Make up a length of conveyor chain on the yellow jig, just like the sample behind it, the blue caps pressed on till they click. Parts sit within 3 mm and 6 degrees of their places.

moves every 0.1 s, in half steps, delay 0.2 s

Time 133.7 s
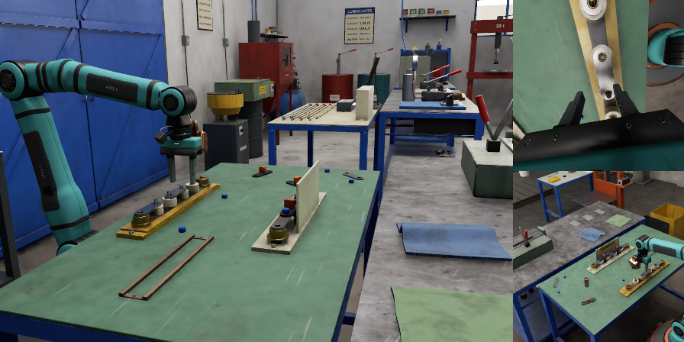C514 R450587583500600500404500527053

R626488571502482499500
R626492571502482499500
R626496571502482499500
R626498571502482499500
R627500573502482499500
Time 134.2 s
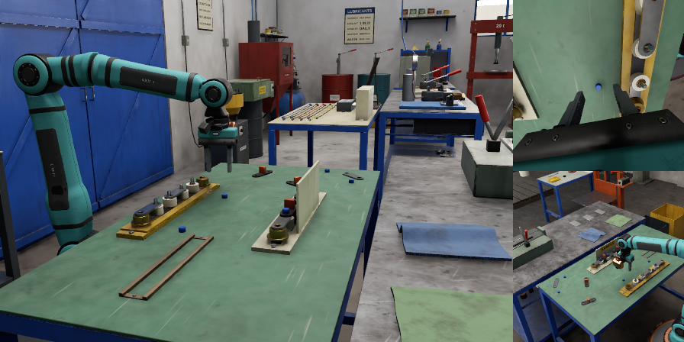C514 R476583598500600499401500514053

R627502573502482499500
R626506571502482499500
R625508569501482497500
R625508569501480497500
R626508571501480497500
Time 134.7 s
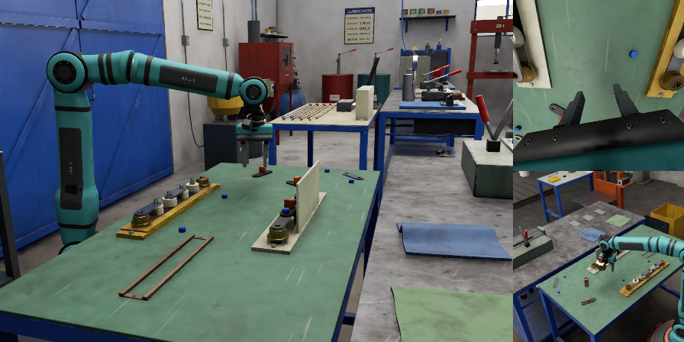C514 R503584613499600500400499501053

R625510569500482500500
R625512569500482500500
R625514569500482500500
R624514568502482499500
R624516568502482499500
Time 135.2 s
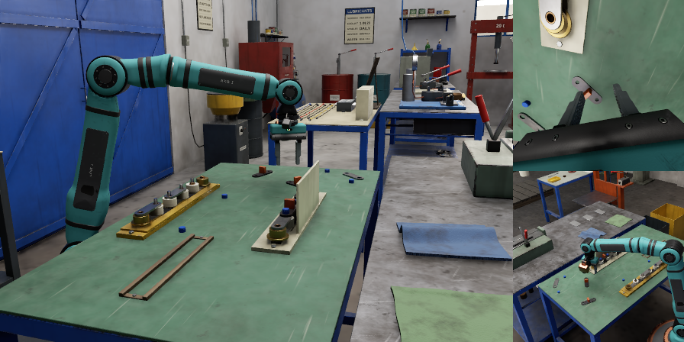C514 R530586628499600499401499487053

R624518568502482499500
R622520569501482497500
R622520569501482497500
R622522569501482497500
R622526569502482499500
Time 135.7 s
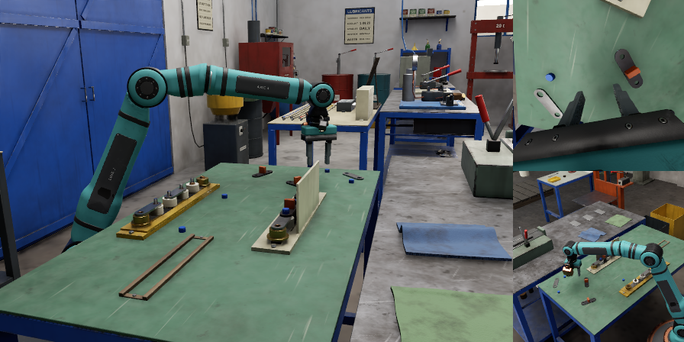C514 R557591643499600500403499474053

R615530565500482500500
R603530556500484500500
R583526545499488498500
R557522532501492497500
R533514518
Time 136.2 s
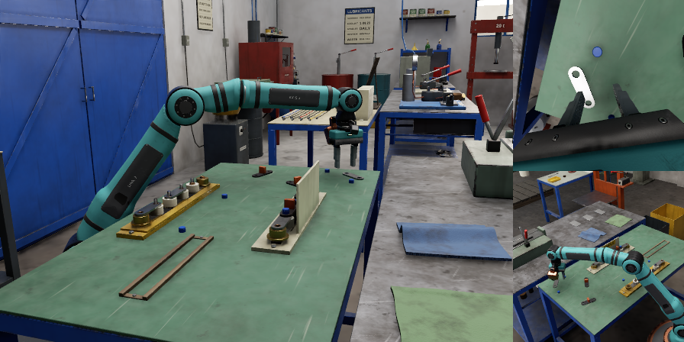C514 R581597657499600500407499462053

R514508508
hold
hold
hold
hold
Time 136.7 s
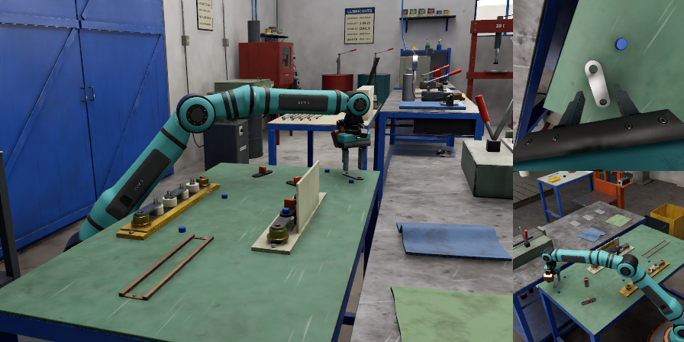C514 R588600661500600500408500460053

hold
hold
R498494497
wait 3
R497510499500496500500
R496522498500492500500
R496530498
R497528499
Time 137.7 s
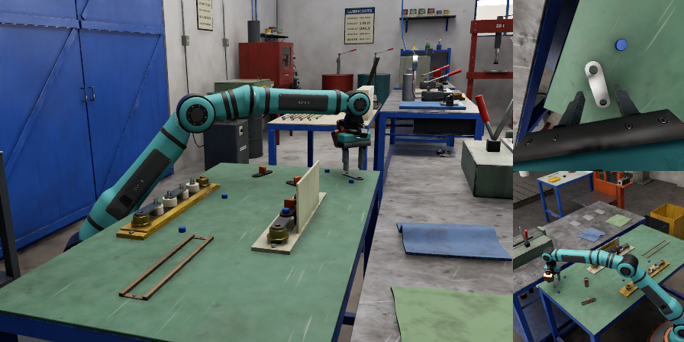C514 R588600661500600500409500460053

R497520499
R497512499
hold
hold
hold
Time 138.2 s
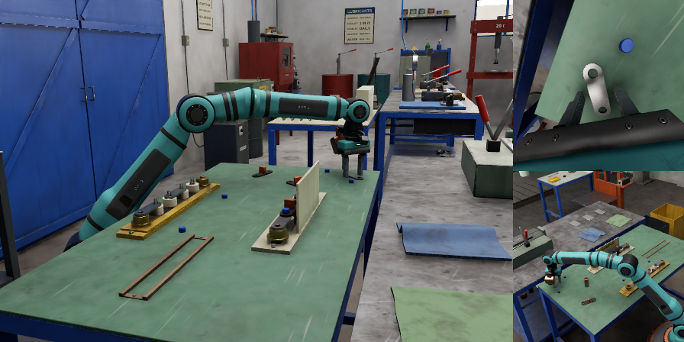C514 R587606660500600500410500457053

R497498499500500500469
hold
hold
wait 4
R497498499
hold
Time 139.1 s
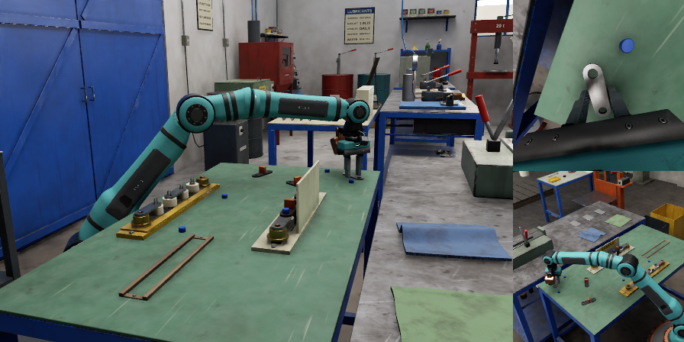C514 R587606660500600500410500457030

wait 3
R491484496
R480468493500504500500
R452452484500508500500
R426446475500512500500
R401448467500516500500
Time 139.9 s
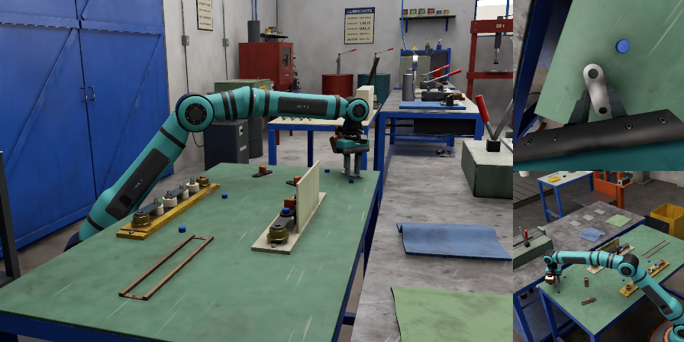C514 R586604660500600500409500458031

R386452461500518500500
R378458459500520500500
R375460458500520500500
R373464459500520500500
R372466458500520500500
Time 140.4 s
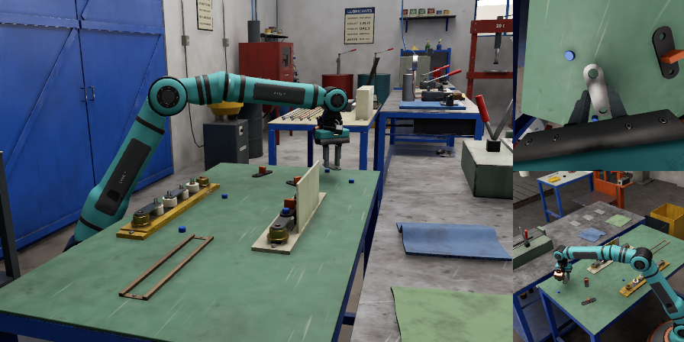C514 R565595652500600500405500469031

R372470458500520500500
R371472456500520500500
R371474456501520502500
R370476457501520502500
R371478459501520502500
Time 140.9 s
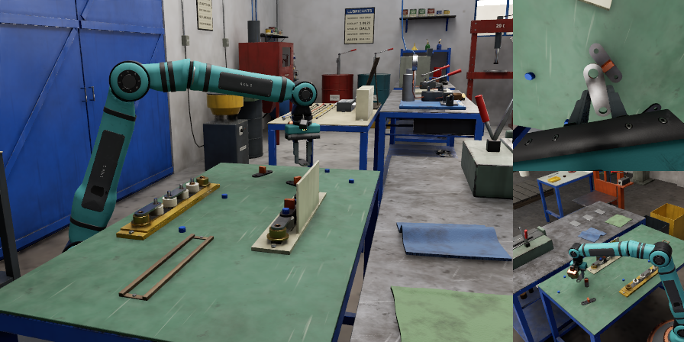C514 R538589643501600500401501484031

R371480459500520500500
R371482456500520500500
R371482456500522500500
R371484456498522501500
R370486457498522501500
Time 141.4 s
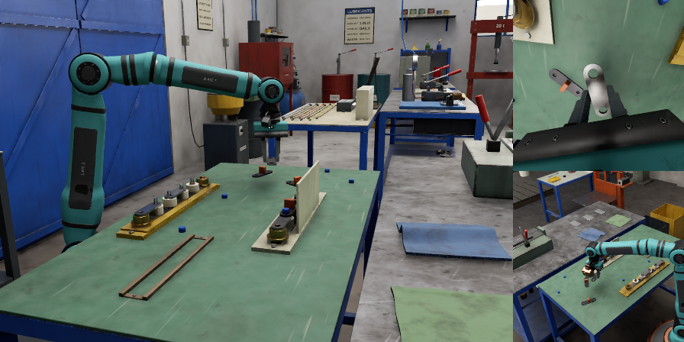C514 R511585634501600500400501498031

R370488457498520501500
R370490457501520502500
R370494457501520502500
R370496457500520500500
R370500457500520500500
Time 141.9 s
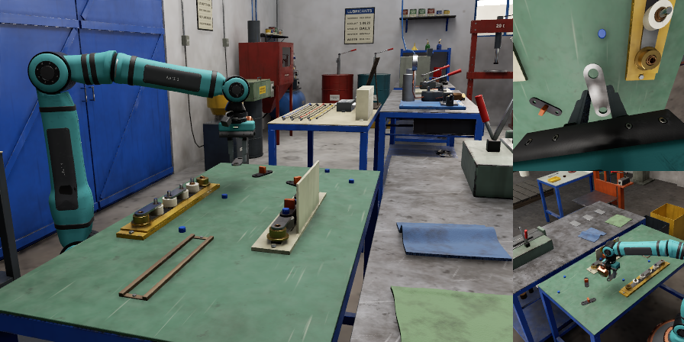C514 R484583625500600500401500514031

R374504457500520500500
R392510465500518500500
R415514472498514501500
R447516484
R474516492
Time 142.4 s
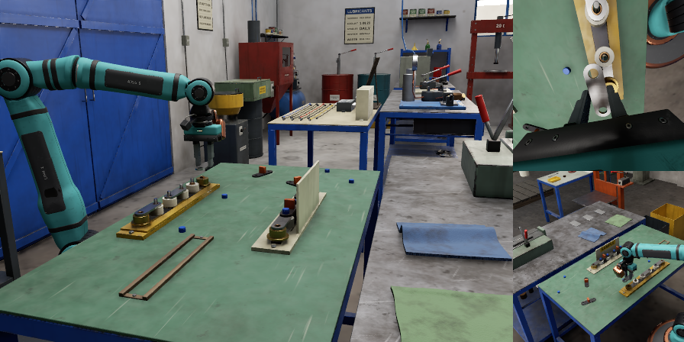C514 R459584616501600500404501528031

hold
hold
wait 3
R498498501
R499500503
hold
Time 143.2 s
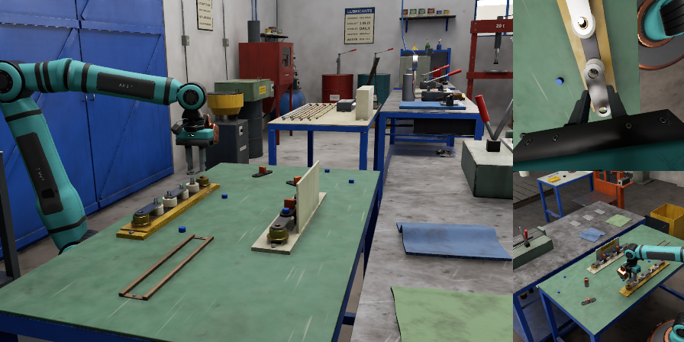C514 R454587614500600500405500530031

hold
hold
R497514499500502500500
R497530499
R497538499
R498532501
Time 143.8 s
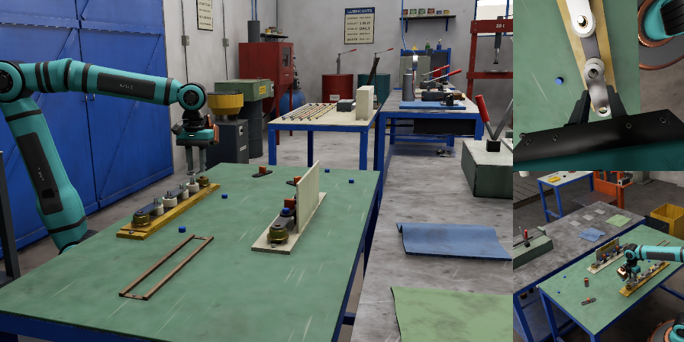C514 R454588614500600500405500530031

R497522502
R498516501
hold
hold
hold
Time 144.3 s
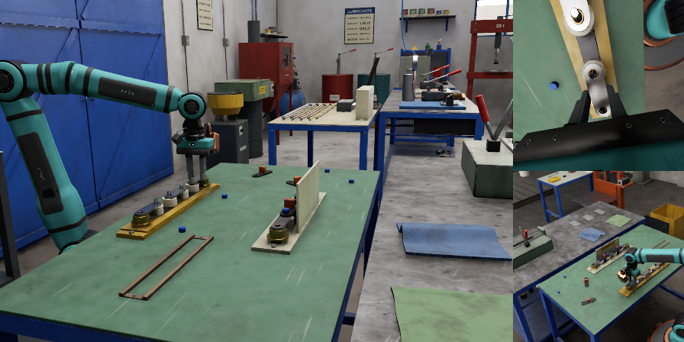C514 R454594614500600500405500531031

R498500501500500500511
hold
hold
hold
R498496501
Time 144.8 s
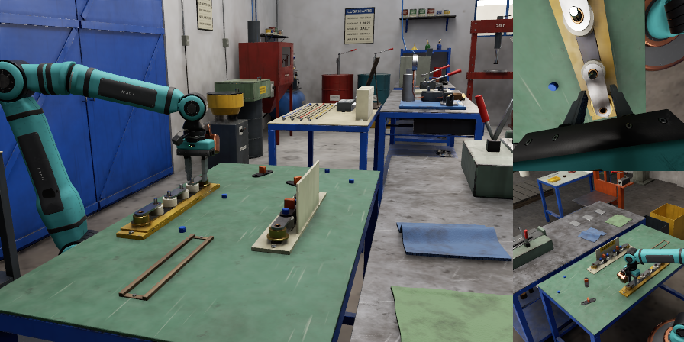C514 R454595614500600500405500531042

R501482506
R510468513502502499511
R530464536502506499500
R552468560500512500500
R574478585500514500500
R585484597500516500500
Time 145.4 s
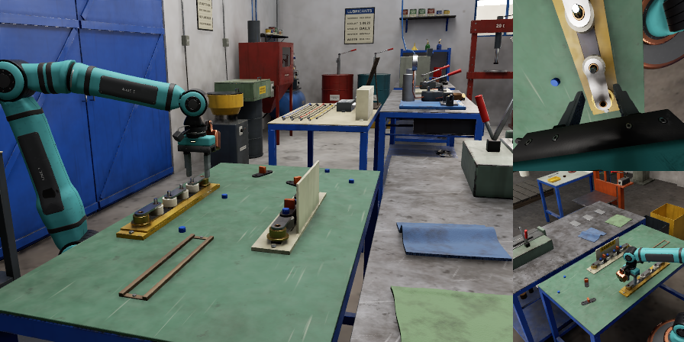C514 R456591616500600500405500532053

R589490604500518500500
R591494607500518500500
R591498607502518499500
R591502607502518499500
R591504607502518499500
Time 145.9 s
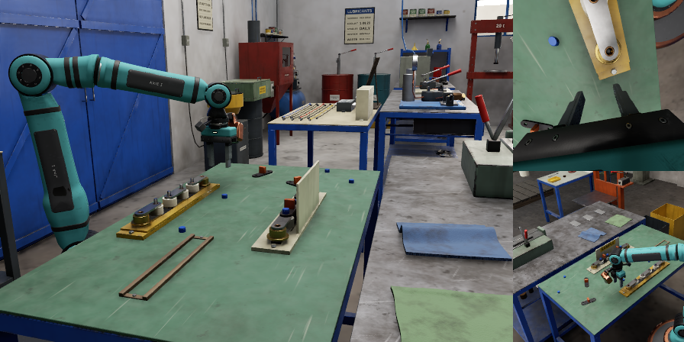C514 R473588636500600499410500543053

R591508607502518499500
R593512606502518499500
R589516604502516499500
R581518594502516499500
R568520579502512499500
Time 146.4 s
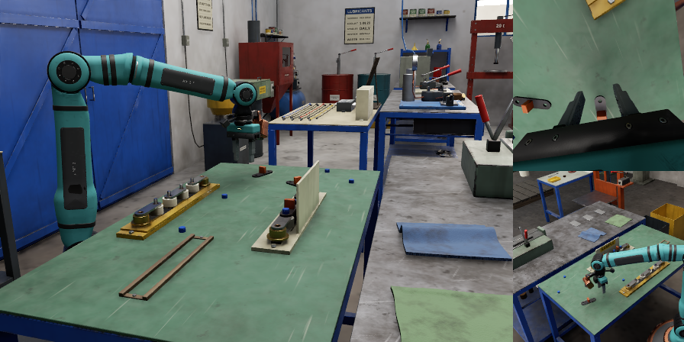C514 R492590659499600499416500555053

R547520554502510499500
R529518534
R512512516
hold
hold
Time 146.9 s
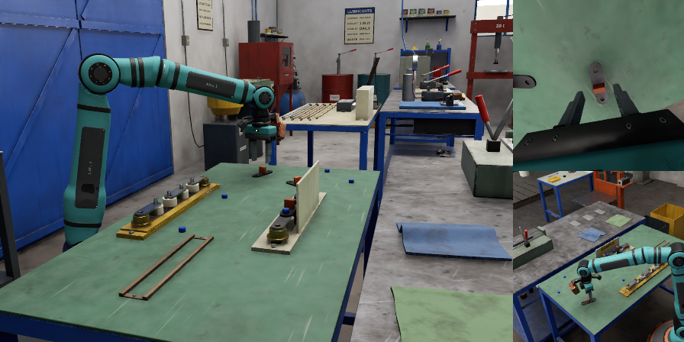C514 R506594675499600500421500562053

hold
hold
hold
R498496497
hold
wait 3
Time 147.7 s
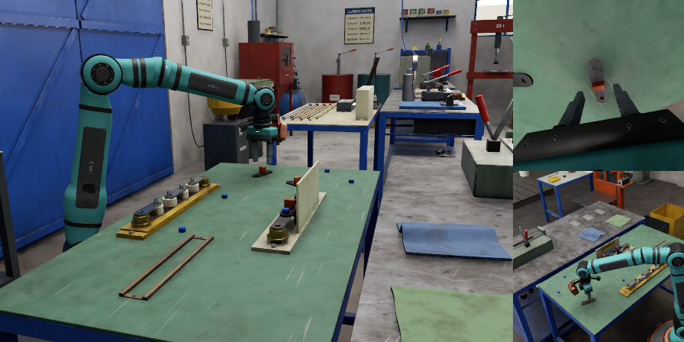C514 R507595675500600500422500562053

R497520499
R498542501
R498556501
R497552499
R497536499499500498500
R497524499
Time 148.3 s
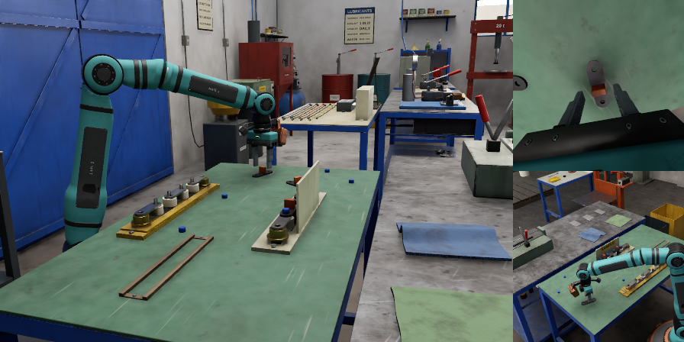C514 R507601676500600500422500562053

hold
hold
hold
R499498498500500500470
hold
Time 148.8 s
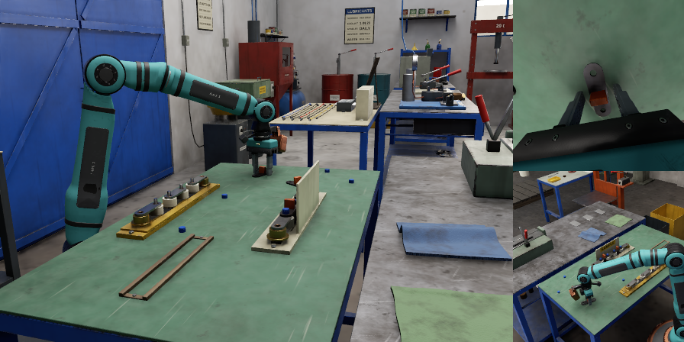C514 R507606676500600500422500562053

hold
hold
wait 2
R491484492
R482470480500498500500
R465456458500494500500
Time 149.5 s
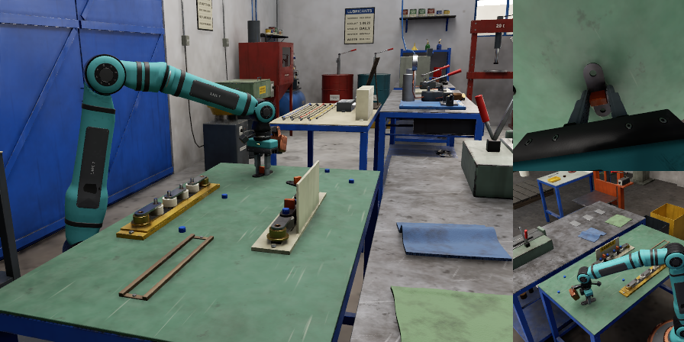C514 R507606675500600500422500562031

R449452435500492500500
R435452415500490500500
R424454403500488500500
R420456396500486500500
R416460393500486500500
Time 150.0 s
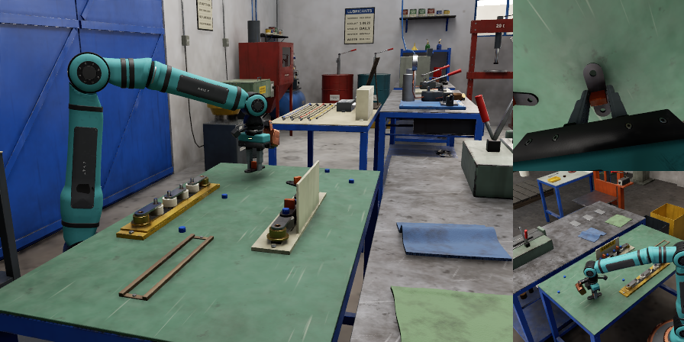C514 R498598664500600500419500558031

R415462392500486500500
R415464392498486501500
R415466392498486501500
R415470392498486501500
R414472390498486501500
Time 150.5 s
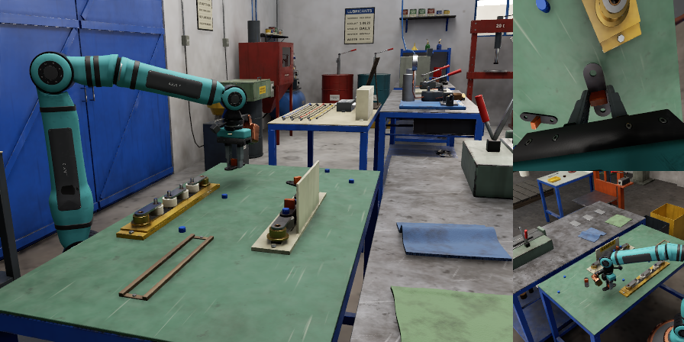C514 R481591641500600501413500549031

R416474389497486499500
R416476389497486499500
R414478390498486501500
R414484390498486501500
R416488393498486501500
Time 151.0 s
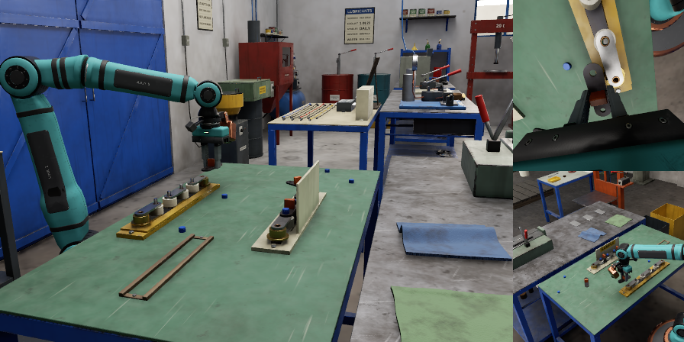C514 R464586618500600500408500540031

R429498407498488501500
R443506429498490501500
R465514455
R483516478
R494510494
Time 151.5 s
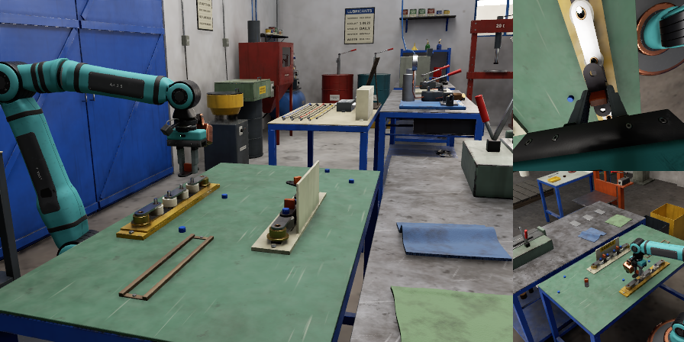C514 R449585598500600500405500532031

hold
R498500501
hold
hold
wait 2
R499498503
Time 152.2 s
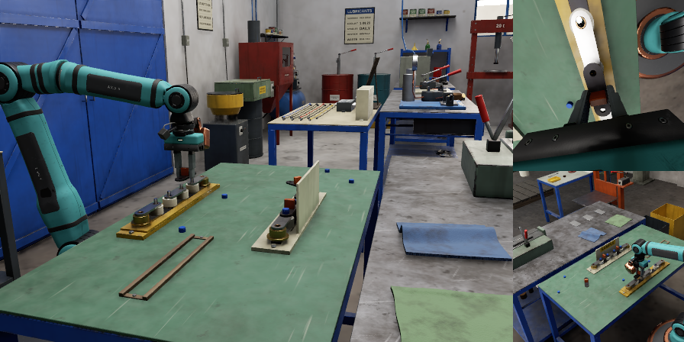C514 R448587596500600500405500531031

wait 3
R498506501
R498512501
R498516501
R498512501
R498514501
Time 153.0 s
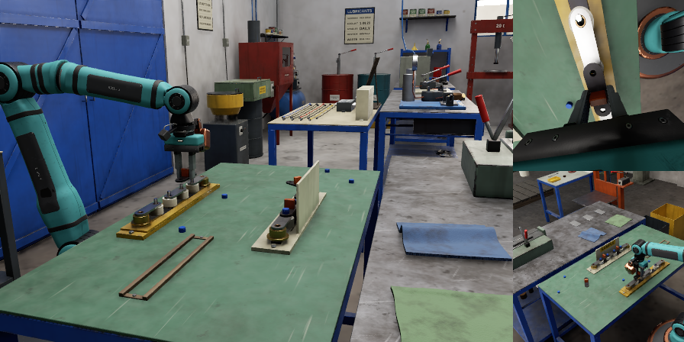C514 R448589597500600500405500531031

R498516501
R498518501
R498516501
R497510499
hold
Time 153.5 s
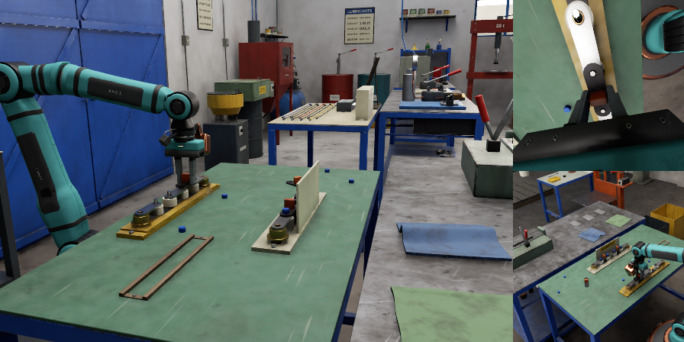C514 R448593597500600500405500531031

hold
hold
R498498501
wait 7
R498498501500500500511
hold
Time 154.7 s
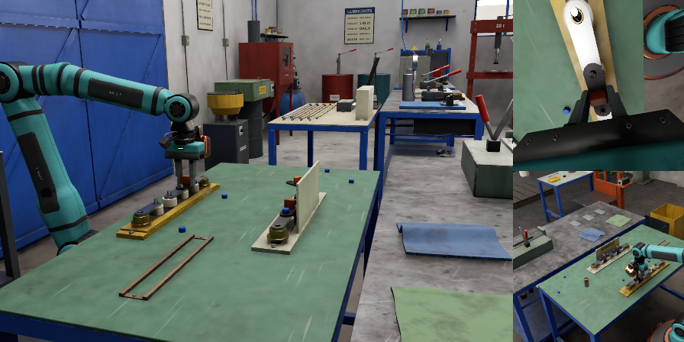C514 R448594597500600500405500531031

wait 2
R498494501
R498478501
R500456500
R505430504500498500500
R519416510500492500510
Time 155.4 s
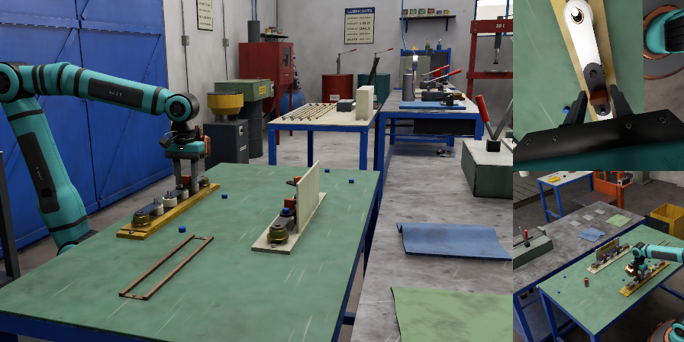C514 R448593597500600500405500531042

R556428526500482500500
R594454541500470500500
R622482553500464500500
R631496557500460500500
R632504558502460499500
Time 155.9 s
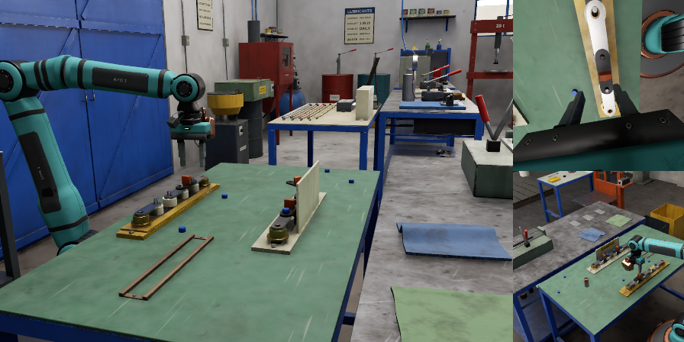C514 R456579600500600500403500523052

R630508559502458499500
R630514559502458499500
R629518558502458499500
R631520557501460497500
R631522557501460497500
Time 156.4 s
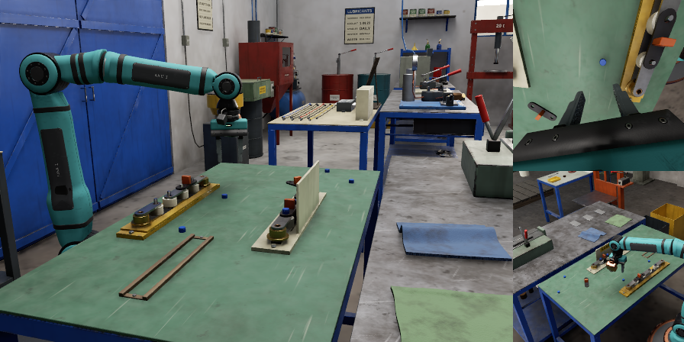C514 R484580612499600500400499493052

R628524556499460498500
R627528557500460500500
R626532555500460500500
R622534553502462499500
R609536546502466499500
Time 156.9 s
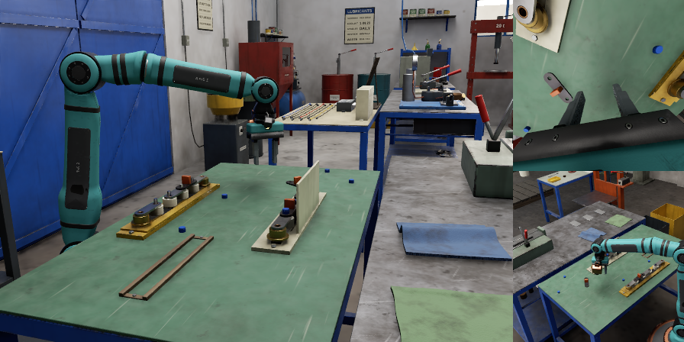C514 R512585625500600499407499464052

R589536539501472497500
R560532525501480497500
R534524515501488497500
R515512505
hold
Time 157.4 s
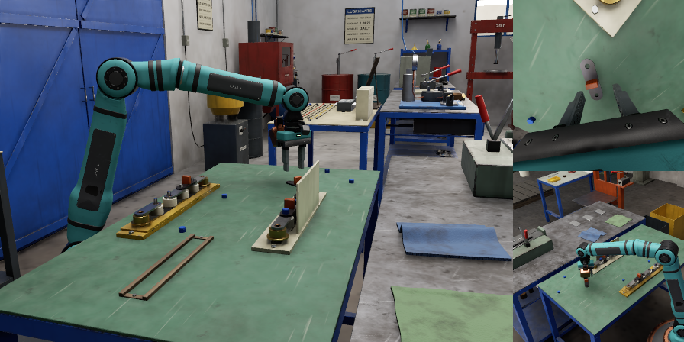C514 R534593635500600500418500443052

R500500500
R497498499500500500500
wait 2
R497512499
R497532499
R497550499
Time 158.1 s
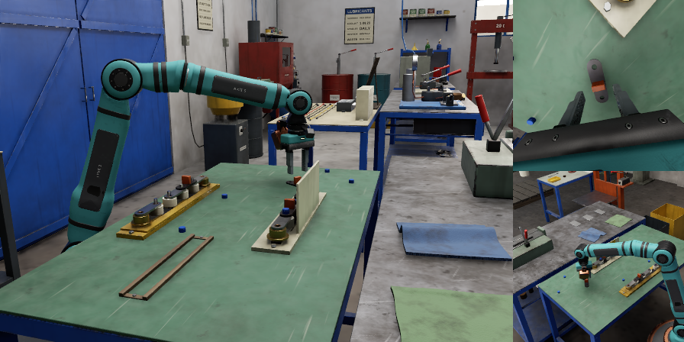C514 R536595635500600500419500441052

R497554499
R498542501
R497528499
R497514499
hold
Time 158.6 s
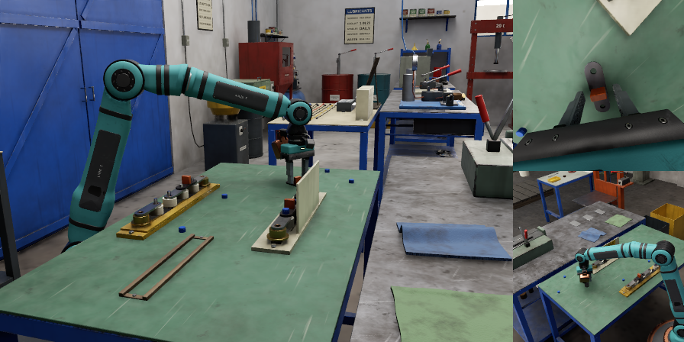C514 R536604635500600500419500441052

hold
R497498499500500500470
hold
hold
hold
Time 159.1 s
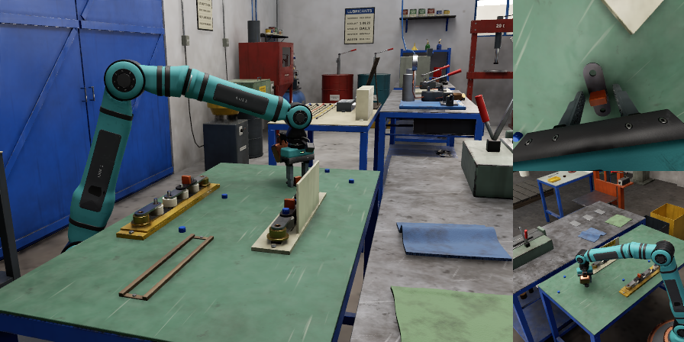C514 R536606635500600500419500441048

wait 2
R489484493500504500500
R477472483500506500500
R453460467500512500500
R430456450500518500500
R411458433500524500500
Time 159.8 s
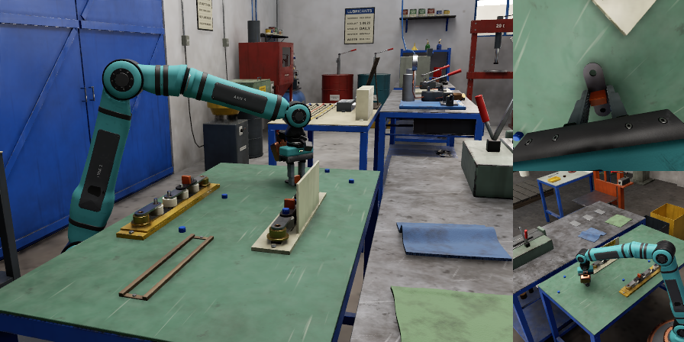C514 R534604634500600500418500443031

R397458425500528500500
R391462422500528500500
R387466419500530500500
R389468418500530500500
R386470417500530500500
